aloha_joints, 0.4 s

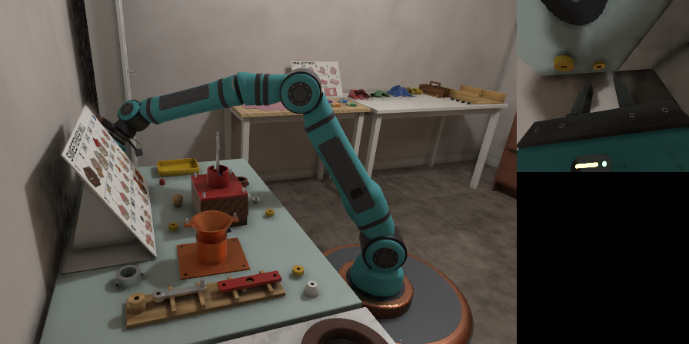R joints 39 28 79 45 50 -72, 881 -513 42, 69 13 -71, -18 98 1, 38. Base. Camera 957 651 506, -47 -79 -39, -87 50 4
[0.684, 0.484, 1.386, 0.783, 0.866, -1.260, 0.35, 0.000, 0.000, 0.000]

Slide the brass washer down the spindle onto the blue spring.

[0.684, 0.486, 1.397, 0.790, 0.850, -1.277, 0.35, 0.000, 0.000, 0.000]
